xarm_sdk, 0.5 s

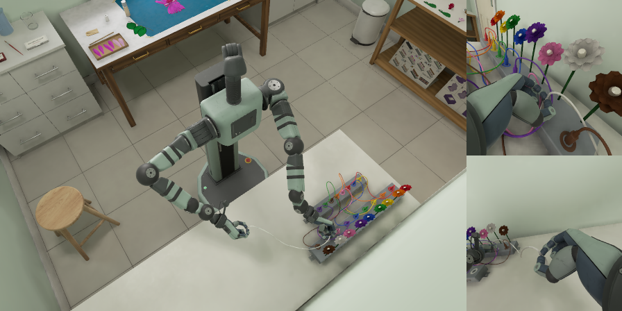R 507 -255 175, 30 82 -49, 94 -34 1, 0, tips 14 30 91, 16 44 92, 6 37 56, -8 35 49. L 733 48 56, 82 -33 -47, -33 -94 7, 0, tips 16 -30 90, 16 -44 91, 6 -38 53, -8 -36 47. Base. Camera 850 -533 1570, -43 27 -86, 58 82 -3
right.set_servo_cartesian([507.3, -255.2, 174.5, 178.4, -60.4, 71.4])
right.set_gripper_position(0)
right.move_thumb(13.8, 30.1, 90.6)
right.move_index(16.2, 43.5, 92.1)
right.move_middle(5.6, 37.5, 55.9)
right.move_ring(-8.2, 35.3, 49.2)
left.set_servo_cartesian([732.6, 48.4, 56.2, 171.8, -61.7, -12.3])
left.set_gripper_position(0)
left.move_thumb(15.6, -30.0, 89.8)
left.move_index(16.3, -43.6, 91.0)
left.move_middle(5.6, -37.5, 53.0)
left.move_ring(-8.3, -35.8, 47.1)
base.move(0.0, 0.0, 0.0)

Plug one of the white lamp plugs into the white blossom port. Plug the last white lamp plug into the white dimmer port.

right.set_servo_cartesian([510.5, -254.8, 172.9, 178.8, -60.4, 71.1])
right.move_thumb(14.9, 33.9, 89.3)
right.move_index(16.5, 39.5, 89.7)
right.move_middle(5.6, 37.2, 55.5)
right.move_ring(-8.2, 35.7, 49.0)
left.set_servo_cartesian([729.9, 47.2, 47.1, 170.6, -59.9, -11.8])
left.move_thumb(15.7, -36.8, 87.4)
left.move_index(17.1, -37.7, 88.1)
left.move_middle(5.5, -37.5, 53.4)
left.move_ring(-8.3, -35.8, 47.0)
base.move(-0.1, 0.0, 0.0)
